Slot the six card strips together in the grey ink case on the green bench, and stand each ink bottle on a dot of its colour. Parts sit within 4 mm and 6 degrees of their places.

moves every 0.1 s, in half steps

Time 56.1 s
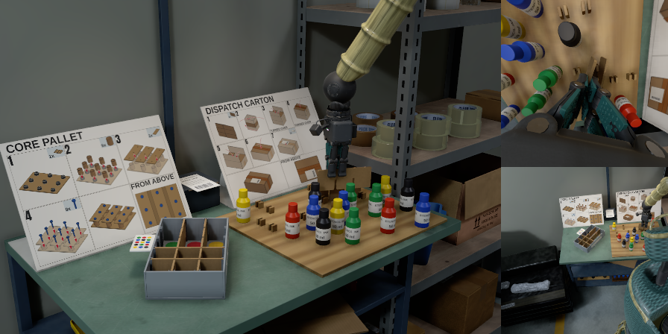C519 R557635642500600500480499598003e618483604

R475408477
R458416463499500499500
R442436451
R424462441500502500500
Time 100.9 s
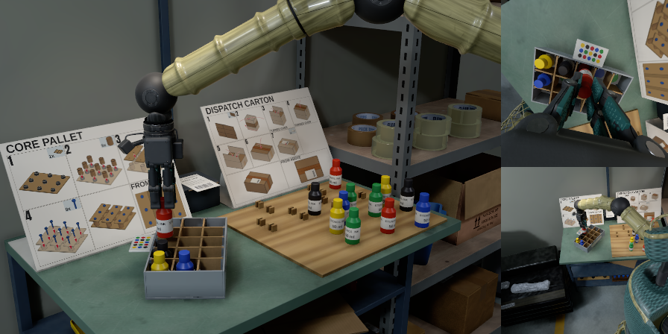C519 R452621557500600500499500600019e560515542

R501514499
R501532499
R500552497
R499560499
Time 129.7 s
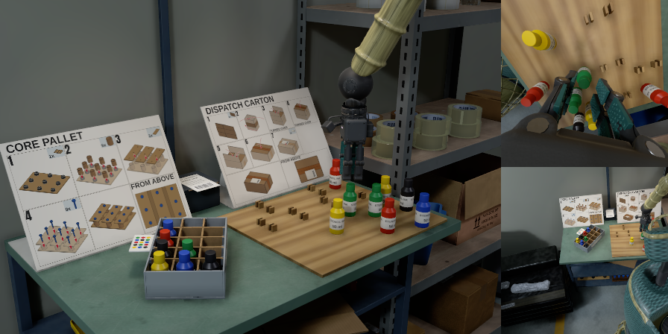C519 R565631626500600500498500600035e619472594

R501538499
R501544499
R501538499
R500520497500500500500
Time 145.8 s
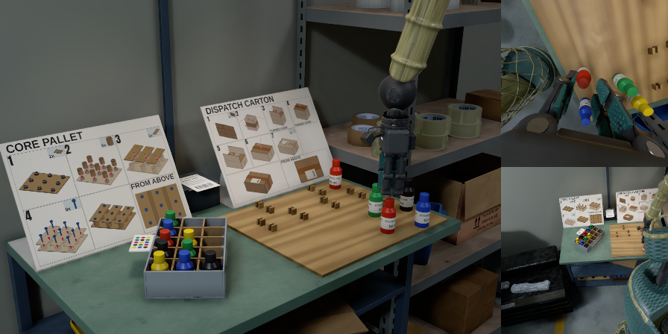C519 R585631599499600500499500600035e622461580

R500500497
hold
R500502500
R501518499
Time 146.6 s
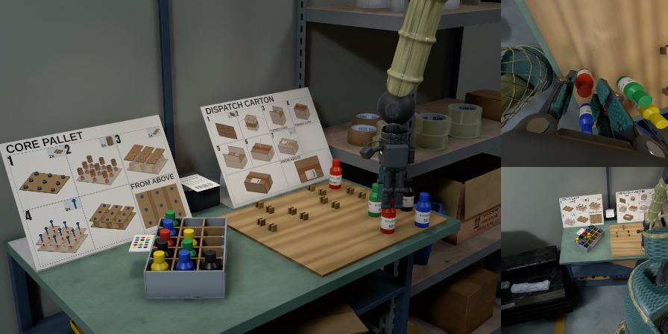C519 R585640599500600500499500600035e614467583

hold
hold
R501500499500500500479
hold
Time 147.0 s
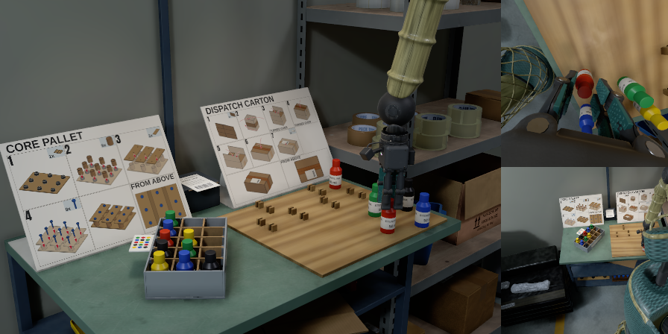C519 R585641599500600500499500600031e614468583

R500500500
hold
R500494497
R500476497
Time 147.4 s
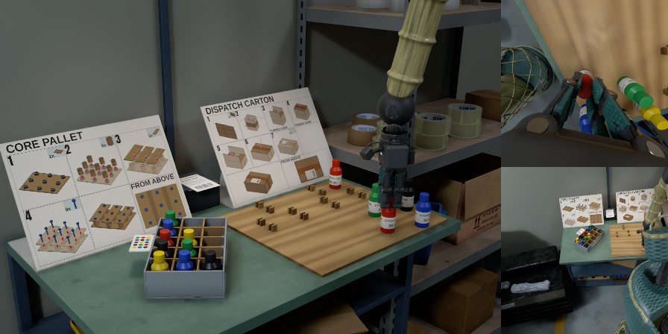C519 R585640599500600500499500600019e614467583

R497456497
R480444489
R457446476
R429458464
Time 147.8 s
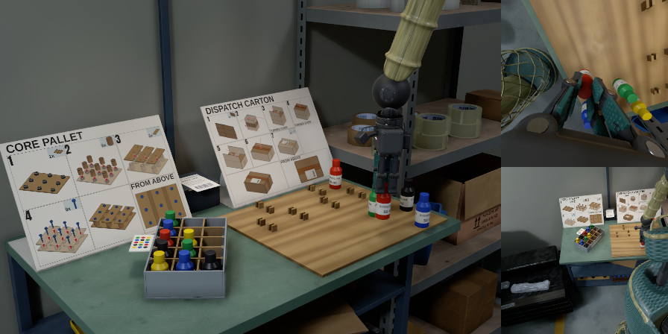C519 R579629595500600500499500600019e619461577

R409472454
R402482450
R402486450
R402488450
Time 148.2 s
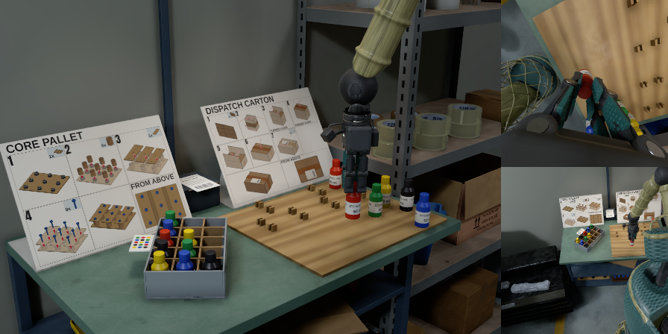C519 R558625585501600501499500600019e611461567

R400490449
R400492449
R402494450
R402494450
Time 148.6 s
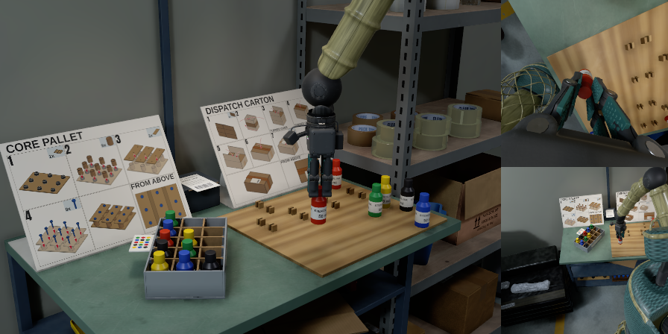C519 R536623574501600500500500600019e600465558

R403496448
R400494449499498501500
R400494449
R402494450
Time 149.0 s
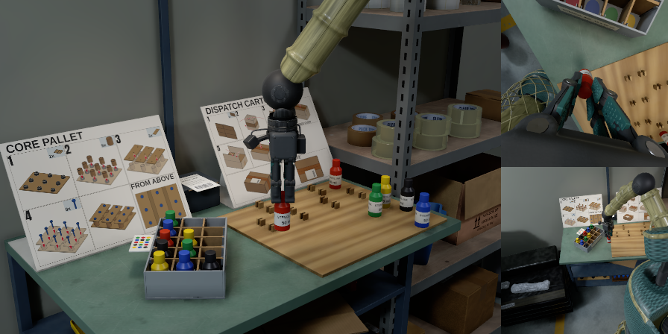C519 R514622563501600500499500600019e590471550

R403496451
R402496450
R400496449
R400498449
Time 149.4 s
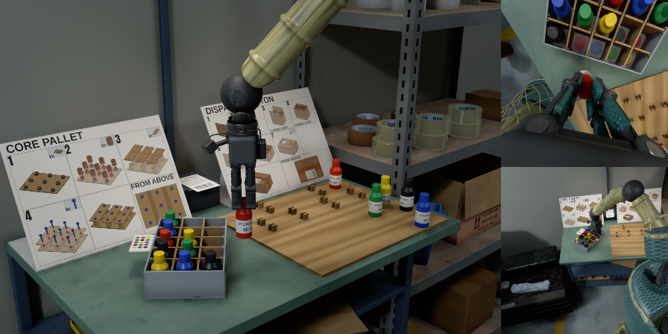C519 R496621553501600500499500600019e580480542

R406500451
R425504460
R447508472
R474506487
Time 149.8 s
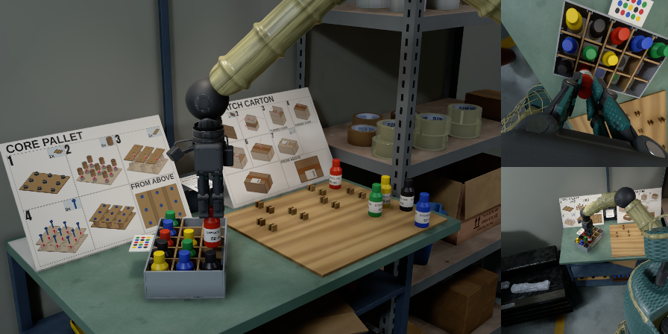C519 R478622544501600500499500600019e572490536

hold
hold
hold
R503514500
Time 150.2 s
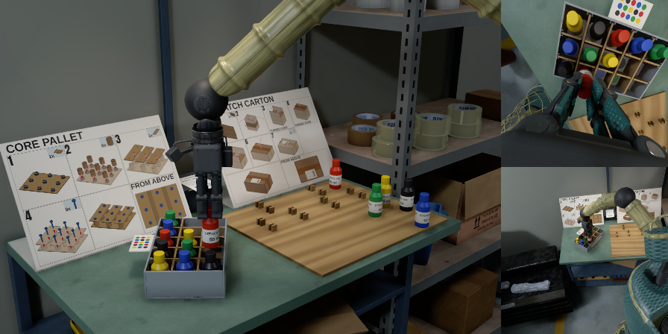C519 R478622544500600500499500600019e571490536

R504532498
R504550498501500501500
R501560499
R501560499
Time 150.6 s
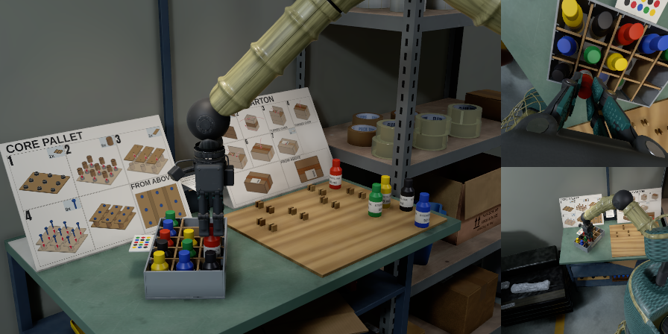C519 R479634544500600501499499600019e568495536

R500550500
R500536500
R501524501500500500516
R503512500
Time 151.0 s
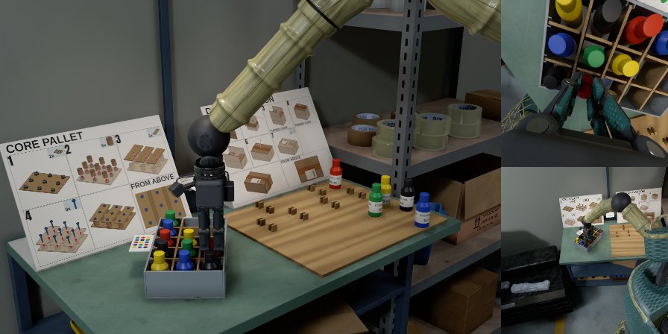C519 R479641544500600501499499600028e565501536

hold
hold
hold
hold
R500478500
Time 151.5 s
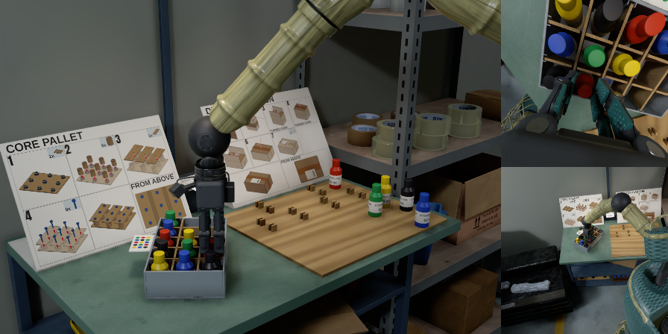C519 R479641544500600501499499600036e565501536

R503456503
R519448515
R542452528
R564466546
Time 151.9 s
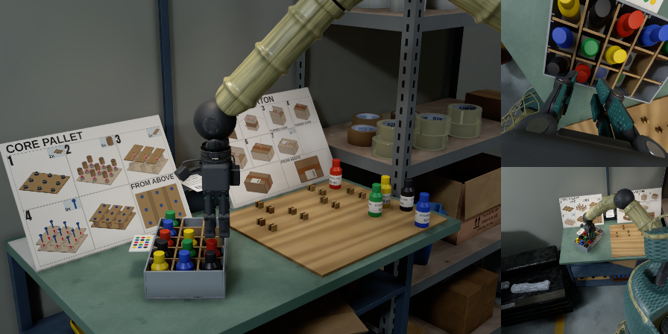C519 R483631547499600501499499600036e570492538

R580478558
R589486563
R590490565
R589496563
